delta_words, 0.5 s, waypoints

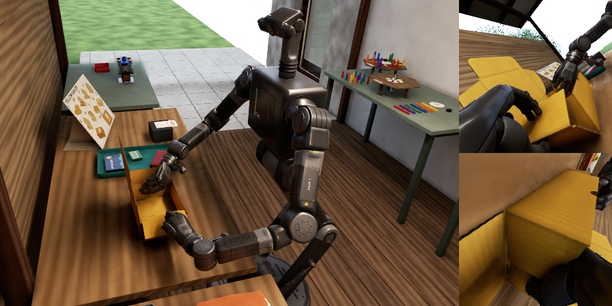R -308 876 1243, -87 41 -27, 36 16 -92, 0, tips 15 39 124, 24 52 125, 7 51 125, -10 43 56, -22 41 51. L -153 854 993, -45 68 58, 41 74 -54, 40, tips 14 -19 124, 24 -75 125, 6 -74 125, -10 -40 66, -22 -39 59. Base. Camera 1728, 2 48 87, 100 -5 0

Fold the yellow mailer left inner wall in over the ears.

R left 1 down 4 away 1 tipleft 1t499527487i495483492m499497499r500500500l500500500 L left 15 up 12 away 40 tipnear 1 cw 6 tipright 1 close 1t501500501i500500500m499500500r500500500l500500500 B500500500
